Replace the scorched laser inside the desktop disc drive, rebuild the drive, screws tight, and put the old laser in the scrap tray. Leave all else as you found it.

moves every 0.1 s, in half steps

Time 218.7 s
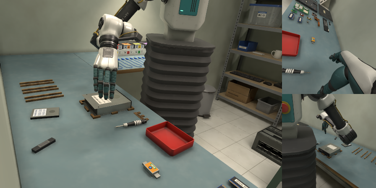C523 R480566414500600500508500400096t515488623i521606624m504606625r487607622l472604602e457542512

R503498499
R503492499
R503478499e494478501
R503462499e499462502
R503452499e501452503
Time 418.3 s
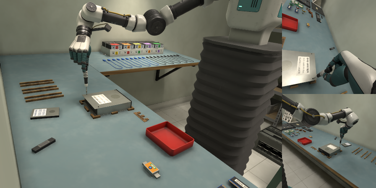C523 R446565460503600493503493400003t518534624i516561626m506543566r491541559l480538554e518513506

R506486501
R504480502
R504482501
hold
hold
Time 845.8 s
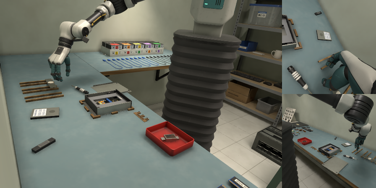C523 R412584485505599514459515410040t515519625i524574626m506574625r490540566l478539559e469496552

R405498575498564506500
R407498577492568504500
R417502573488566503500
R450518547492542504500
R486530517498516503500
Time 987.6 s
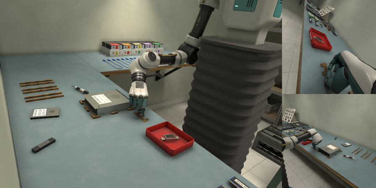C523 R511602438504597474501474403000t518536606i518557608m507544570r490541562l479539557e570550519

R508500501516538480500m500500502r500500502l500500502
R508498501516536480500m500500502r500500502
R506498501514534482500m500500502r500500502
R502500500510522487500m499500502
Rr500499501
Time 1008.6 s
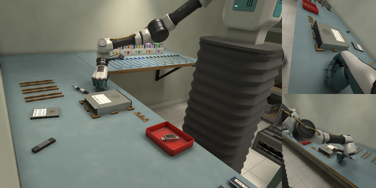C523 R462607498510599494495495400000t518539606i520551607m507544567r490541560l479540555e527526531

hold
Rl501499500
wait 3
Rl501499500
hold
hold
R504496498
hold
hold
R502494498t500495501i499509501m500500503r500500502l499501504
R502492498
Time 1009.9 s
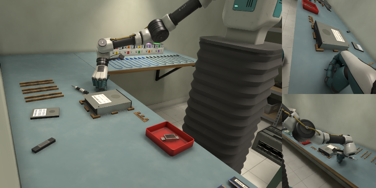C523 R462607498511599494495495400000t518539606i519553607m507544568r490541560l479539555e527526532

R502490498
R504490500m500500502r500500502l500500502
Rm500499504
Rr500500502
Rr500500502
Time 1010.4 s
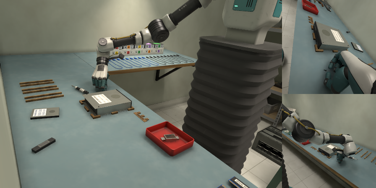C523 R462606498510599494495495400003t518534607i519560608m507543574r490541564l478539559e527526533

Rl501500500
Rr500499501
Rr500499501
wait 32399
R508496499500480502500
R512496497500464504500
R513496495500470504500
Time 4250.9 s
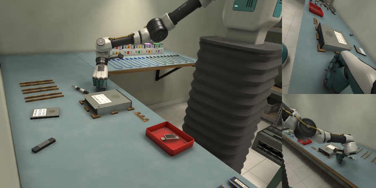C523 R463606498510599495507494400003t518534607i519560608m507543574r490540566l479539559e524524528

R512498497
hold
R506496501
hold
hold
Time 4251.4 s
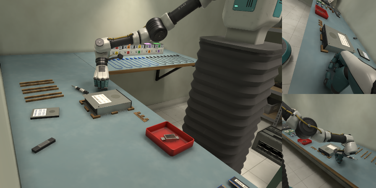C523 R464606498509599496513495401003t518534607i519560608m507543574r490540566l479539559e524524527

hold
hold
hold
R506494499
hold
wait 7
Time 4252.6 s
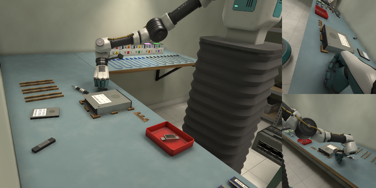C523 R464606498509599496513495401003t518534607i519560608m507543574r490540566l479539559e524524528

Rt500505500i500495500
hold
Ri500495500
Ri501495500
R504496498
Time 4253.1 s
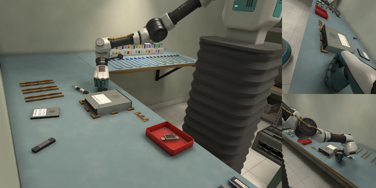C523 R464606498509599496513495401000t518539607i519554609m507543574r490540566l479539559e524524528

Ri500499500
Rt500501498i500498498m500500499
Rt500502498m500500497r500500497l500500498
Rt501503498i501497498
Rm500500497r500500497l500500497
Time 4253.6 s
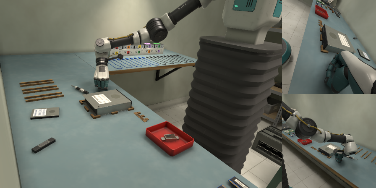C523 R464606498509599496513495401000t518538606i519553608m507543571r490540563l479539558e524524528

Rm500500497r500500497
Ri500497499l501500499
hold
Rl501499500
hold
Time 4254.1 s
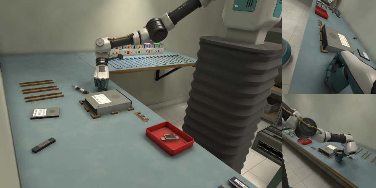C523 R464606498509599496513495401000t518538606i519553608m507543569r490540561l479539556e524524528

Rl501499499
hold
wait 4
R504492500
R504486498
R507464493
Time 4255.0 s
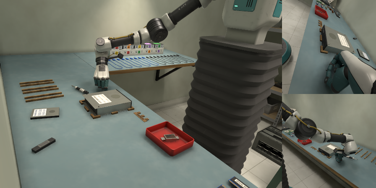C523 R464605497509599496513495401000t518538606i519553608m507543569r490540561l480538555e525525529

R512442487
R519436478502506502500
R526446465502516504500
R534468446499530508500
R540490430499542512500
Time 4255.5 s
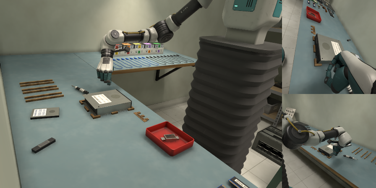C523 R470593488504600496497496400000t518538606i519553608m507543569r490540561l480538555e535528545

R535500438499538510500
R523498458499524506500
R510498479500512504500
hold
hold
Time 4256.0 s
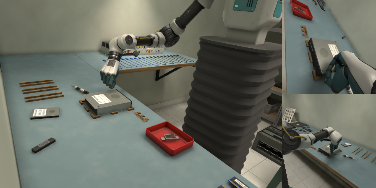C523 R473594481499600495481495402000t518538606i519553608m507543569r490540561l480538555e544533547

hold
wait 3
R500498498
hold
hold
hold
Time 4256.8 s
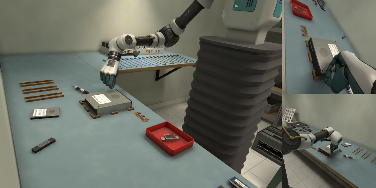C523 R473594481499600495482495402000t518538606i519553608m507543569r490540561l480538555e544533547

R504498498503502523500
R508498497509504547500
R513496495511504558500
R512494497511504558500
R510496497511504558500
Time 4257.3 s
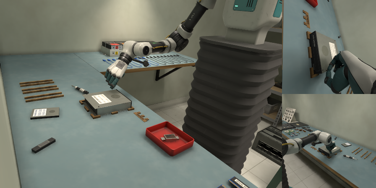C523 R474593481458591504481495402000t518538606i519553608m507543569r490540561l480538555e558539549

R510500497511506558500
R508500497512504554500
R508500499510504550500
R506500499508502537500
R504502496504500519500
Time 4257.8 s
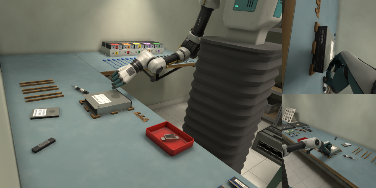C523 R474592481426566512480495402000t518538606i519553608m507543569r490540561l480538555e577546542

R500500498
hold
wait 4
R500498498
hold
hold
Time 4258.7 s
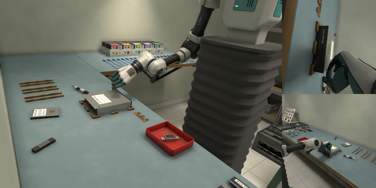C523 R474593481425566512480495402000t518538606i519553608m507543569r490540561l480538555e578546542

R500496500501506506500
R502494498505510513500
R504494496504510515500
R502494496504508515500
R502496498503508512500
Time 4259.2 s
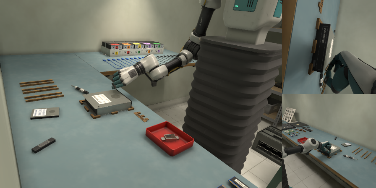C523 R474592481420557520473495404000t518538606i519553608m507543569r490540561l480538555e581547539

R502498496503506512500
R502498496503506512500
R502498496503506510500
R500496498503506510500
R500496498505506511500
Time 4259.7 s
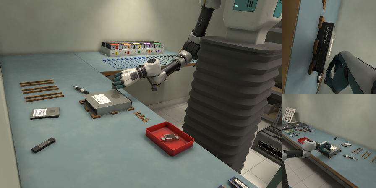C523 R474592481416548526468495405000t518538606i519553608m507543569r490540561l480538555e580547540

R502498498505504511500
R502496496503504510500
R502498498505502513500
R500498496504500515500
R502500498504500515500
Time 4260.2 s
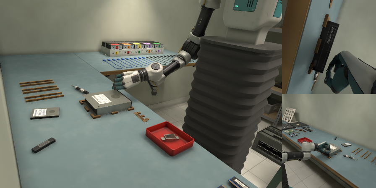C523 R475591481412537529466495406000t518538606i519553608m507543569r490540561l480538555e579547540

R502500498506500515500
R502500496506502515500
R502500496504500515500
R502500496505500513500
R502500498505500511500
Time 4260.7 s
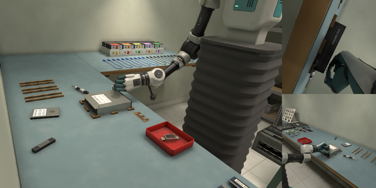C523 R475592481408524531466495406000t518538606i519553608m507543569r490540561l480538555e578547540

hold
hold
hold
R500500500
R500502500
R500504500
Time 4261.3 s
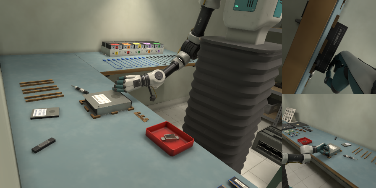C523 R475592481408523532466495406000t518538606i519553608m507543569r490540561l480538555e578547540

R500502498
R500500498
hold
R500498498
hold
hold
hold
R500498496
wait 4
R502498498
hold
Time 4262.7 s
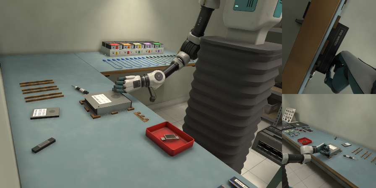C523 R475593481408523532466495406000t518538606i519553608m507543569r490540561l480538555e577547539

hold
hold
R500500498
hold
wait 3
R500500498
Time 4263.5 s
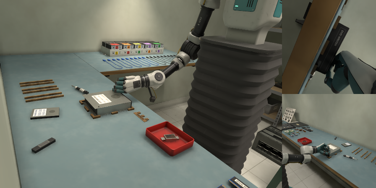C523 R475593481408523532466495406000t518538606i519553608m507543569r490540561l480538555e577547539

hold
R500498498
hold
hold
hold
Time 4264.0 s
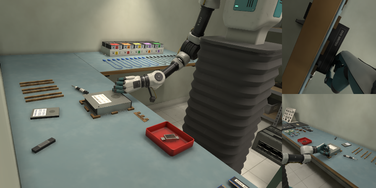C523 R475593481408523532466495406000t518538606i519553608m507543569r490540561l480538555e577547539

hold
hold
hold
R502496500
hold
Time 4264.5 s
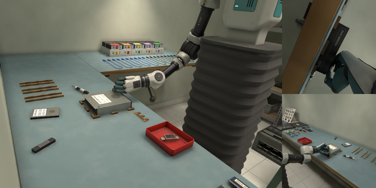C523 R475593481408523532466495406000t518538606i519553608m507543569r490540561l480538555e577547539

R500498500
hold
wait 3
R500500498
hold
hold
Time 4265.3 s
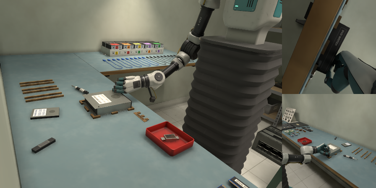C523 R475593481408523532466495406000t518538606i519553608m507543569r490540561l479538555e577547539

Rl500500499
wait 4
Rt501502499
hold
R502496496
hold
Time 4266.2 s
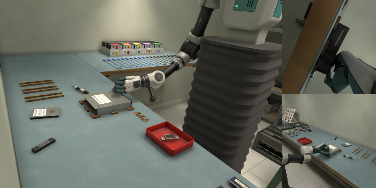C523 R475593481408523532466495406000t518538606i519553608m507543569r490540560l479538554e577547539

hold
hold
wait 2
R502498498
hold
hold
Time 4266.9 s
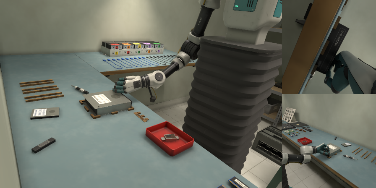C523 R475593481408523532466495406000t518538606i519552608m507543569r490540560l479538554e578547539

hold
R502498496498500498500
R502498496497500494500
R502498498497500490500
R502496498497500490500
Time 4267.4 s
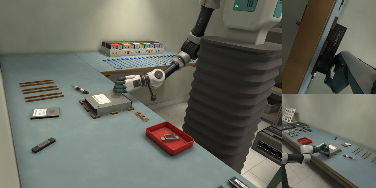C523 R476593481409528531466495406000t518538606i519552608m507543569r490540560l479538554e578547539

R502496498499500494500
hold
R500498498
hold
hold
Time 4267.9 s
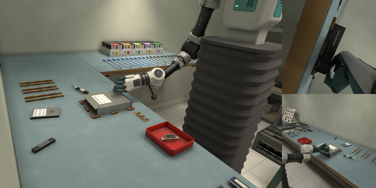C523 R476593481410530531466495406000t518538606i519552608m507543569r490540560l479538554e578547540

R500496498498500496500
R498496496497500492500
R500496496497500492500
R500496498497500492500
R500498498497498492500
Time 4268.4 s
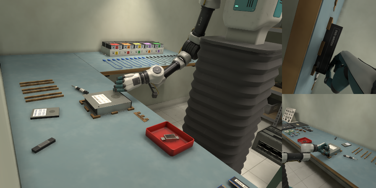C523 R476594481412537530466495406000t518538606i519552608m507543569r490540560l479538554e579547540

R500498498497498492500
R500496498497500492500
R500496498497500492500
R500498498497500494500
R500498498498500496500
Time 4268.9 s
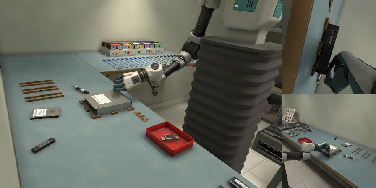C523 R476594481415544528466494406000t518538606i519552608m507543569r490540560l479538554e580547540

hold
R500496498500500498500t500502499
hold
hold
hold
R500494498
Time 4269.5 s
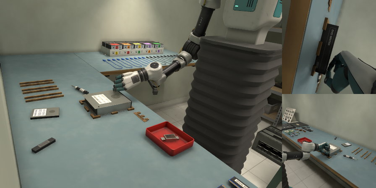C523 R476594481415545528466495406000t518538606i519552608m507543569r490540560l479538554e580547540

R500486498
R500478498
R502472498
R502480498
hold
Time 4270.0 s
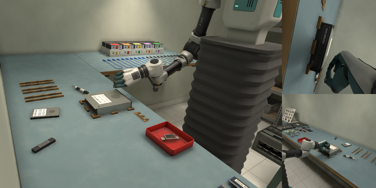C523 R476589481415545528467495406000t518539606i519551608m507543569r490540560l479538554e582547540

hold
hold
Rt500499502i499501503
Rt501491510i497515513m500500501
Rt497472518i495536518m500500502r500500502l500500501
Rt499457515i495544512m499501504l500500502
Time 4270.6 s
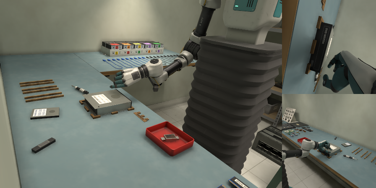C523 R476589481415545528466495406026t517520621i515578625m507543570r491540561l479538555e582547540

Rt499464507i499536502m499500505l500501504
Rt499477499r500500502
Rt498490498i502508498l500501503
Rr500500502
Rr500500502
Rt500502501i500498501
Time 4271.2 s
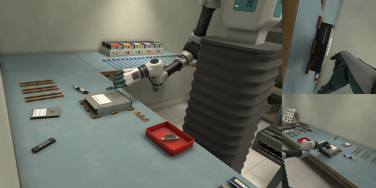C523 R476589481415545528466495406072t515488623i515605624m506543574r491540565l479539559e582547540

R466492514494512497500t500511501i500489501
R419484535487528492500i500489501
R394484548484536484500t500512500i500487500
R395492554484538478500t500508500i500487500
R407498554485534472500i500486500
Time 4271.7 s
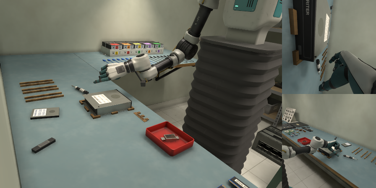C523 R457588491428557540445489417047t515503626i515588625m506543574r491540565l479539559e568547536

R422496549484526468500t500504498i500487500
R437492539484518466500t500511500i500488500
R450490528482512464500t500513500i500494500
R463488510480506461500t500512500i500496500
R471488493477500459500t500510500i500496500
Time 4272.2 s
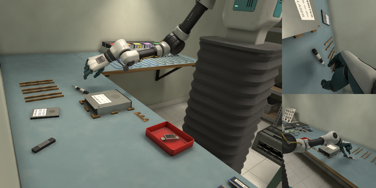C523 R442588500457582538431497428027t515517624i515573625m506543574r491540565l479539559e549540535

R481490476473492457500t500499500i500498500
R488490460469488456500t500503499i500493499m500500498r499500499l500500499
R494490445461488453500t500504500i499499500m500501500r499500501l501500500
R498492433455488451500t500505500i500497500m500501500r499500500l501500500
R498490447464492464500t500500501i500502500r500500501l500500501
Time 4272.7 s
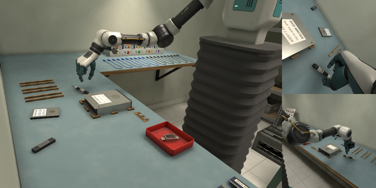C523 R439587488493599508438502421019t515523624i515569625m506544574r490540566l479539559e532531530

R501492472t500501500i500498500
R505496494496500496500i500501500
hold
R504496500t500502500i499500500
R504514500t500504499i500497499l500500499
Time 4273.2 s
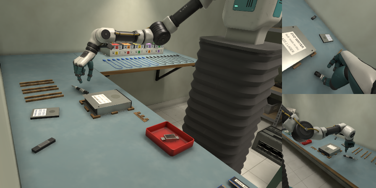C523 R440587484500600500439500420018t515524624i515569625m506544574r490540566l478539560e528528527

R504536498t500501500i499500500
R504550498500502500500t500502500i500498500
R502552496t500506499i500494499m500500498r500501498l501500498
R502542498t500499500i500500501m500499500r500500499l501500500
R504530498i500502501m500500501r500500501
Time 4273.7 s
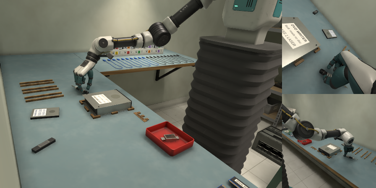C523 R440599484501600500439501421011t515529624i515565625m506544573r490540565l479539558e528529521

R502512500500502502500
R504502500r500500501l500500501
R504498500
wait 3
R504496500
hold
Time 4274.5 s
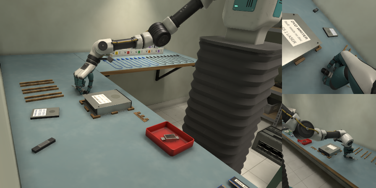C523 R440601484500600500438500421017t515525624i515569626m506544574r490540566l479539560e528529520

hold
R504498500
hold
R504496500
hold
Ri499500499
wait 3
Rt500501500i500499500
Rt500504500i500497500
hold
Rt500504500i500496500
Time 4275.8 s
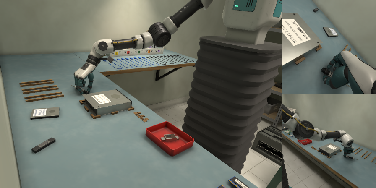C523 R440602484500600500438500422013t515528624i515567625m506544574r490540566l479539560e528529520

Rt500503500i500496500
Rt500503500i500496500
Rt499503500i500496500
Rt499503500i500496500
Rt500499500i500499500
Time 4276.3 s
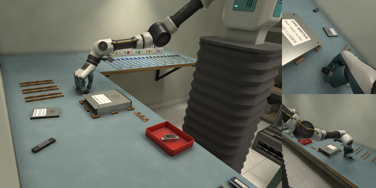C523 R440602484500600500438500422007t515532624i515562625m506544574r490540566l479539560e528529520

Rt501500500m500500499r500500499l500500499
hold
Rt500502500i500498500r500500498
Rm500500499
hold
Rl501500499
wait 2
R504494500
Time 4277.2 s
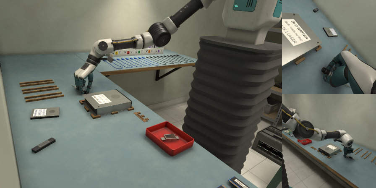C523 R440601484500600500438500422007t515531625i515561626m506544573r490540564l479539558e528529520

hold
R504494500
hold
hold
hold
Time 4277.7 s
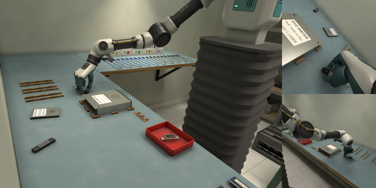C523 R440601484500600500438500422007t515531625i515561626m506544573r490540564l479539558e528529520

hold
hold
hold
R504496500
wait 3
R504490498504498504500
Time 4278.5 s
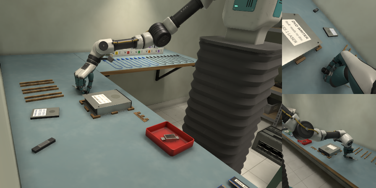C523 R440601484500600500438500422007t515531625i515561626m506544573r490540564l479539558e528529521

R504484498507496509500
R506480499511498513500
R506476499512500518500
R504474498514500520500
R502472498516500522500
